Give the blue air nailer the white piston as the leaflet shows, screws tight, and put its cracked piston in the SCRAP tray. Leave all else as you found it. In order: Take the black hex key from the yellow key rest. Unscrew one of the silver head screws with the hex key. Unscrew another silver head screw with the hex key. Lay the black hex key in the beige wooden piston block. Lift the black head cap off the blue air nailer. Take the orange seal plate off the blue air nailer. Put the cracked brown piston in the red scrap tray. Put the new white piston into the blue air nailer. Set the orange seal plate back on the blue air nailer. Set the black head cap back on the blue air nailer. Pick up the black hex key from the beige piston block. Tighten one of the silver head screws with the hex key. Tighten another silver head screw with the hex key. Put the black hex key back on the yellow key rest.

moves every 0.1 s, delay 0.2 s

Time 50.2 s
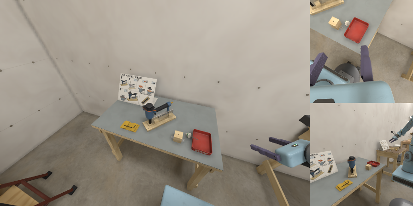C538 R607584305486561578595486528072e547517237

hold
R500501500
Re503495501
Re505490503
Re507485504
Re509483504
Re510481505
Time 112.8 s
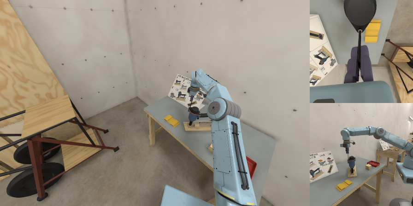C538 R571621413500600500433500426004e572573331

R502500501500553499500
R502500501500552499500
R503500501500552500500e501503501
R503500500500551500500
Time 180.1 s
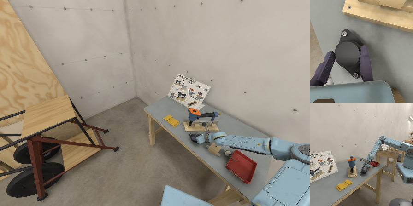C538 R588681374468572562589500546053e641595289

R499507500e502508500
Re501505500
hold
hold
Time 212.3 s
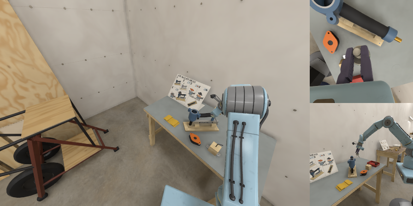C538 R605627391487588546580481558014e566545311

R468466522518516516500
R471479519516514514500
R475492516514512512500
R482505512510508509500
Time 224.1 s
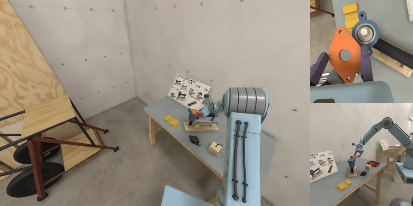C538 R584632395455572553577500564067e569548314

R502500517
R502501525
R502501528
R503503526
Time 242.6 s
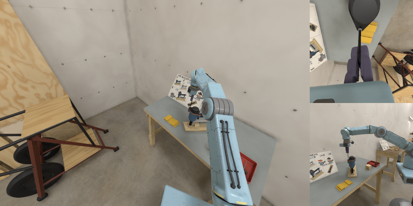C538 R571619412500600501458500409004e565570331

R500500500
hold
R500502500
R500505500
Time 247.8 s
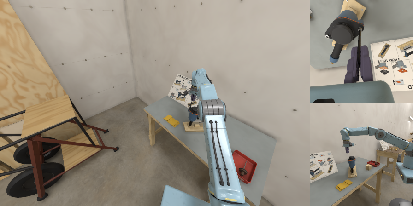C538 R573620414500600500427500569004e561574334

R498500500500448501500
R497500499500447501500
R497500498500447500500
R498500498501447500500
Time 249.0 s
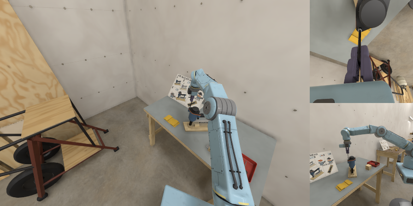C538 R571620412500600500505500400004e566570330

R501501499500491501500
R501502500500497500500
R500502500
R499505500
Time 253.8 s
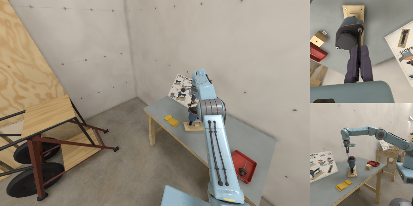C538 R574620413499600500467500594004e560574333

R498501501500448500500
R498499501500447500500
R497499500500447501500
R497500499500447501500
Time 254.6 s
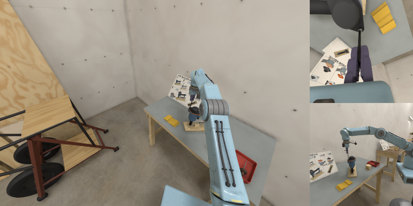C538 R572620413500600500410500456004e563573332

R499500497501448501500
R500500497500448501500
R501499497500448501500
R501500498500447500500
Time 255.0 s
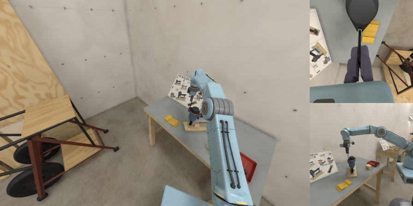C538 R571620412500600500459500409004e565571331

R501500498500455500500
R500500498500471501500
R500501499500486501500
R501501500500495500500
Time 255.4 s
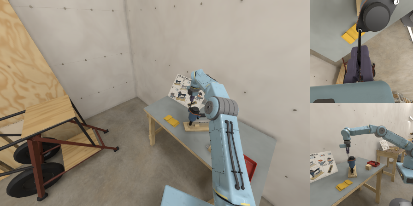C538 R571620411500600500527500404004e568569330

R500503500
R500504500
R500503500
hold
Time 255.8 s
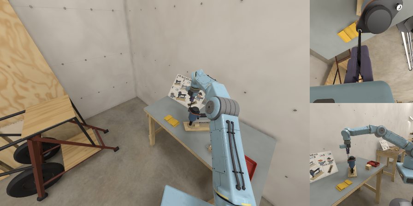C538 R571621411500600500535500406004e568569330

R500501500
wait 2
R500501501500522500500
R499500502500545500500
R499500503500553499500
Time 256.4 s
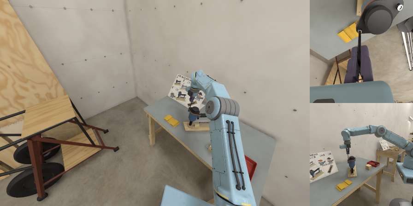C538 R571622411500600500535500406004e568569330

R499500503500553499500
R500500503500554499500
R501500503500554499500
R501500503499553498500
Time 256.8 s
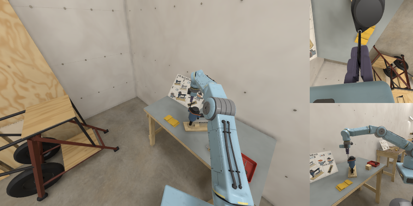C538 R571622412499600500464500407004e566570331

R502500502499553498500
R503500502500554499500
R503500501500553499500
R503500501500553499500
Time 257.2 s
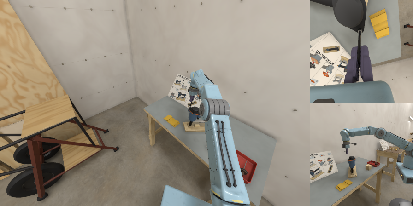C538 R571622413500600500408500462004e563573332

R503500500500554499500
R503500499500554499500
R503500499499554499500
R503500498500553499500
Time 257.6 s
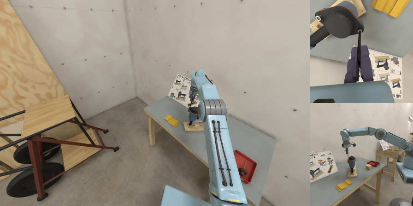C538 R573622414500600500408500540004e562574333

R503500498500554499500
R502500497500554500500e491499500
R502500497500553500500
R501500497500554499500
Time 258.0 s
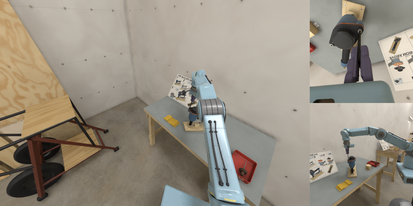C538 R574622414500600500466500594004e559573333

R500500497499554499500
R500500497500554500500
R499500497500553500500
R499500497500554499500
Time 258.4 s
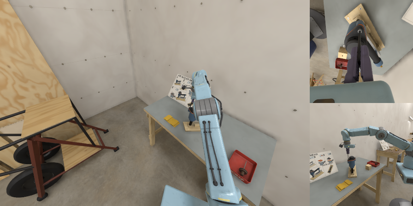C538 R574622412500600500553500585004e554573333

R498499498500553499500
R498499498500553499500
R498499499500553500500
R498497499501539500500
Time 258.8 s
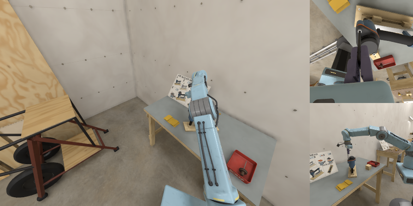C538 R573622411500600500595500530004e551573333

R499495499501516499500
R501494500500487499500
R502497501500463500500
R503500502500450501500
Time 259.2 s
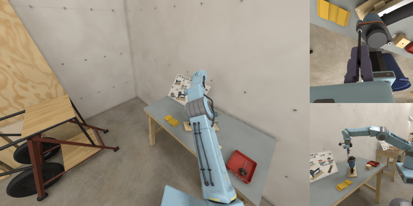C538 R573621411500600500597500477004e548573333

R503500501500447501500
R502500502500448501500
R501500503500447501500
R501500503500447500500
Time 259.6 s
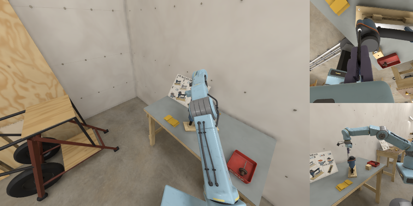C538 R574620411500600500587500550004e553572332

R501501503499448500500
R500500503499448500500
R499501503500448501500
R498500502500447501500
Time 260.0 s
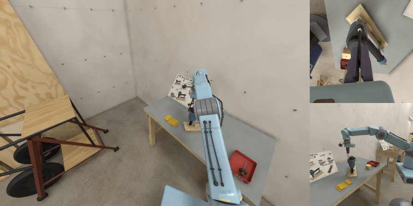C538 R574620412500600500535500594004e557573333

R498499502500446500500
R498500502500447500500
R498501501500448501500
R497500501500448501500
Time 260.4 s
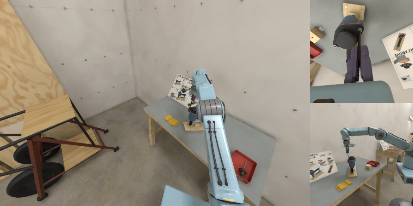C538 R574620414500600500457500590004e560574334

R496499501501448500500
R497500500501448500500
R497500499500448500500
R497500499500447501500
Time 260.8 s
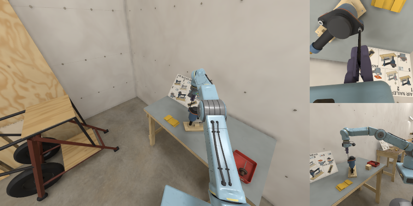C538 R572620414500600500406500533004e561574333

R498500498500447501500
R499500497500447500500
R498500498500447500500
R498500498500447501500
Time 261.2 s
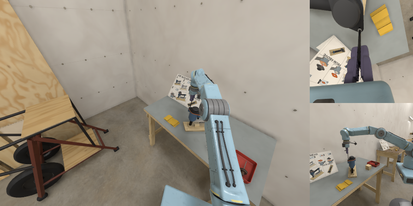C538 R572620413500600500410500456004e563572332

R500499497500448501500
R501499497500448501500
R501500497500447501500
R502501498500455501500
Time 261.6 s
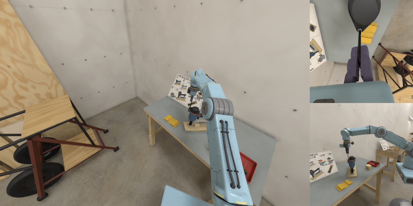C538 R571620412500600500467500405004e565570331

R501500498500471500500
R500501499500486500500
R500502500
R501503500500499500500
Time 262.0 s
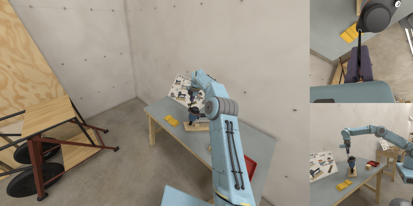C538 R571621411500600500530500405004e568569330

R500504500
R500503500
R500503500500500500500
hold
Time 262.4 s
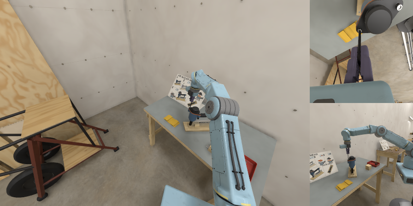C538 R572622411500600500535500406004e568569330

hold
R500500501500522500500
R499500502500545500500
R499500503500553499500
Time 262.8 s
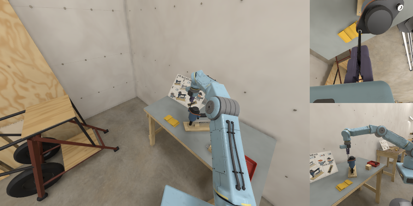C538 R571622411500600500535500406004e568569330

R500500503499553499500
R500500503499554499500
R501500503500553499500
R501500502500553498500
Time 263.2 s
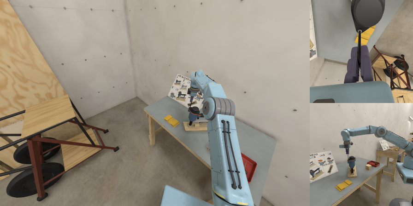C538 R571622412499600500463500407004e566570331

R502500502500553498500
R502500502499553499500
R503500501499554499500
R503500501500554499500
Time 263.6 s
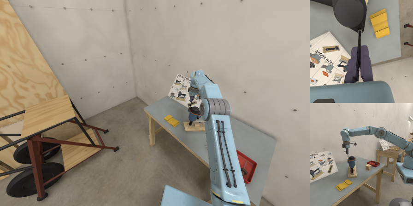C538 R571622413500600501408500461004e563572332

R503500500500554499500
R503500499499553499500
R503500499499553499500
R503500498500554499500
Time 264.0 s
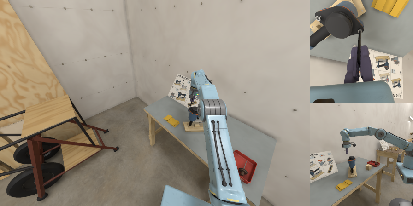C538 R573622414500600500409500540004e561574333

R503500498500553499500
R502500497500553499500
R502500497500553500500
R501500497500554500500
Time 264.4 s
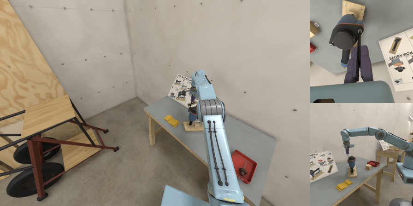C538 R574622413500600500475500597004e558574333

R500500497500554499500e488498500
R500500497500554499500
R499500497500553499500
R499500497500553500500
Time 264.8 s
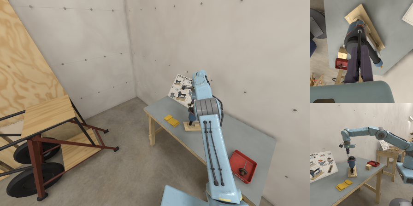C538 R574622412500600500544500590004e555573333

R498499497500554500500
R498499498500554499500
R497499499500553499500
R498497499500538499500
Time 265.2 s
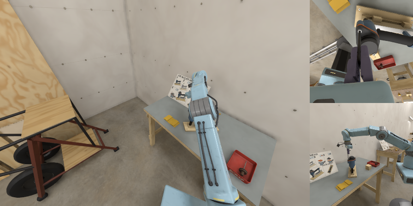C538 R573622411500600500598500521004e550573333

R500495499
R501494500501487500500
R502497501500463501500
R502500501500451501500
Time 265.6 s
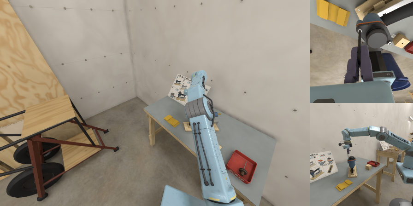C538 R573621411500600500598500480004e548573333

R503500502500448501500
R502500502500447500500
R502501503500447500500
R501500503499447500500
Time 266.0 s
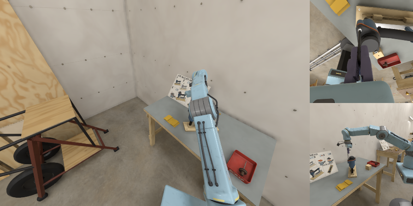C538 R573621411500600500591500541004e552572333

R500500502499447501500
R500501503500447501500
R499500503500448501500
R499499503500448500500
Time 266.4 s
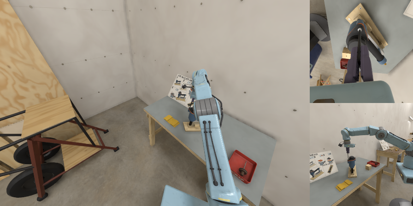C538 R574621412500600500525500597004e557573333

R498501502500448500500
R498500502500447501500
R497500501500448501500
R497501501500448500500
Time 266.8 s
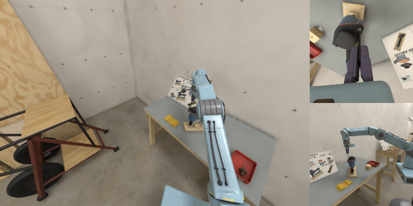C538 R574621413500600500458500591004e560574333

R497499500501447500500
R497499500500447501500
R497500499500447500500
R497501499500447500500
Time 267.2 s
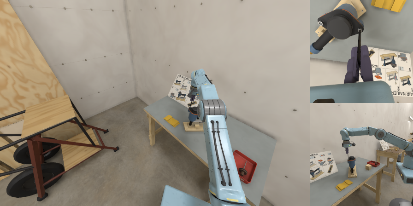C538 R573621414500600500406500533004e562574333

R498499498500448501500
R499499498500448501500
R499500498500447500500
R498500497500447500500
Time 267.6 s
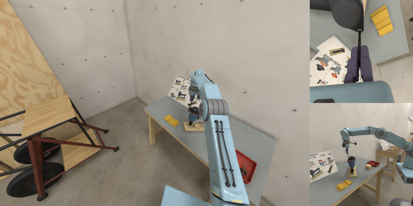C538 R571621413500600500410500456004e563573333

R500500497500448501500
R501500497500447501500
R501500497500447501500
R500500498500455501500
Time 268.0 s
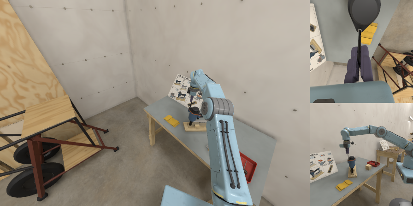C538 R571621412500600500468500405004e565570331

R501500499500472501500
R501501500500486500500
R500502500
R500503500
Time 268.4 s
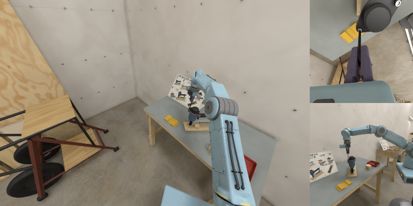C538 R572621411500600500532500405004e568569330

R500504500
R500503499
R500503500500500500500
R500501500
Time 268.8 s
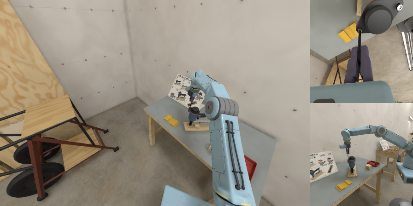C538 R571622411500600500535500406004e568569330

hold
hold
R500501501500522500500
R499500502500545500500
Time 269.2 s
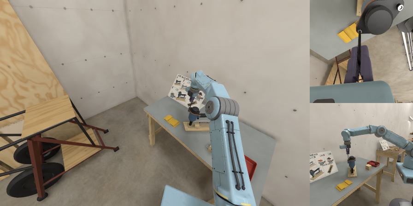C538 R571622411500600500535500406004e568569330

R499500503500553499500
R499500503500553499500
R500500503500553499500
R501500503500553499500
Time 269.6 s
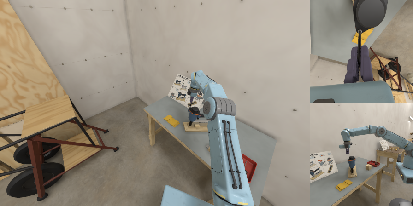C538 R571622412499600500473500404004e566570331

R501500503499553498500
R502500502499553499500
R503500502500554499500
R503500501500553499500
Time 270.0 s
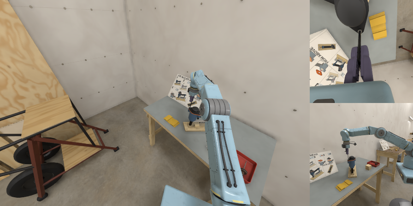C538 R571622413500600500412500453004e563572332

R503500501500553499500
R503500500500553499500
R503500499500553499500
R503500499499554499500
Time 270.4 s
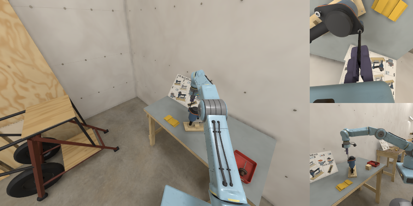C538 R572622414500600501405499531004e562574333

R503500498499554499500
R502500498500553499500
R502500497500554499500e491499500
R502500497500554500500
